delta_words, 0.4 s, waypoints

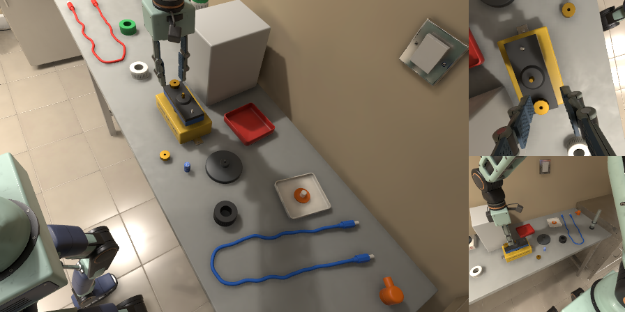R -89 518 588, 0 100 -1, -87 -1 -50, 42. Base. Camera 675, 11 82 56, 99 -14 0

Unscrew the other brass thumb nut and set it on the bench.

R right 2 down 11 away 34 tipaway 1 cw 20 B500500500
